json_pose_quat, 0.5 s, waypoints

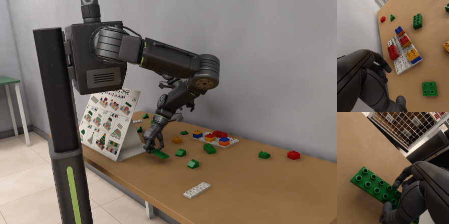R 221 -58 31, 0 0 -100, -95 -32 -1, 17, tips 14 18 92, 15 57 92, 6 38 53, -8 36 47, -18 35 42. L 477 180 111, 1 0 -100, -45 89 0, 32, tips 13 -9 94, 13 -71 96, 5 -37 68, -8 -34 55, -18 -33 50. Base. Camera -147 -1202 506, 35 90 -25, 92 -38 -8
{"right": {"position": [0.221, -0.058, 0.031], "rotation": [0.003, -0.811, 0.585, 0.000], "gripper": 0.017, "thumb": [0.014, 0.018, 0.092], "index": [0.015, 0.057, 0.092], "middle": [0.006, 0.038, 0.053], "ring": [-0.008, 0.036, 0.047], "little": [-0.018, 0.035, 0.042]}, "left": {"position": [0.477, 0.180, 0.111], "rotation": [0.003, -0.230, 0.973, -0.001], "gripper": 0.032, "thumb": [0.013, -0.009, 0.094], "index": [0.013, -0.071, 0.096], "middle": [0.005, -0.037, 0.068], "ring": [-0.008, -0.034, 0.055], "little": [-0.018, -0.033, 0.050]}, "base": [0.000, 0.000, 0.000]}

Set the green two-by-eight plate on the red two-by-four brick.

{"right": {"gripper": 0.002, "thumb": [0.014, 0.028, 0.088], "index": [0.017, 0.044, 0.086], "ring": [-0.009, 0.034, 0.048], "little": [-0.018, 0.034, 0.043]}, "left": {"rotation": [0.002, -0.227, 0.974, 0.001], "gripper": 0.081, "thumb": [0.014, 0.011, 0.103], "index": [0.020, -0.089, 0.104], "middle": [0.005, -0.089, 0.105], "ring": [-0.008, -0.033, 0.055]}}
